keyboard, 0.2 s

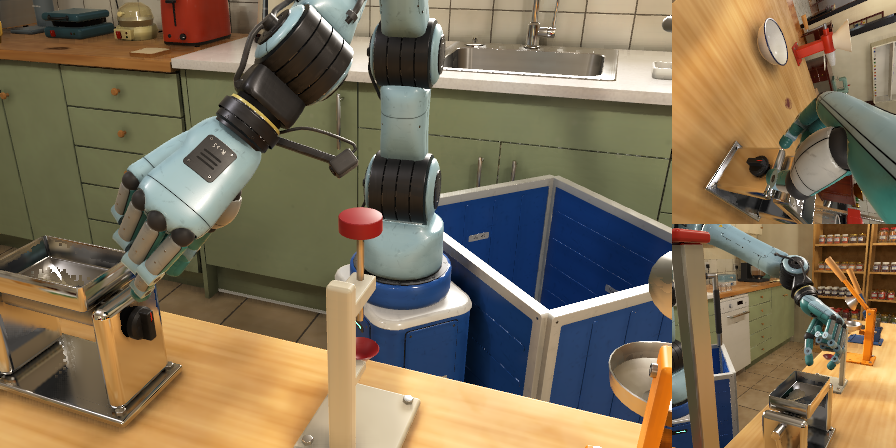R -181 314 573, -50 84 21, -38 0 -92, 19, tips 18 30 148, 18 82 149, 7 52 89, -12 48 79, -25 46 71. Camera 1279, -1 41 91, 100 1 0

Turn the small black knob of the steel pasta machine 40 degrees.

> a5 f20 x11 thumb 0 3 -1 index 1 -3 -1 middle 0 0 -1 ring 0 0 -2 little 0 0 -1
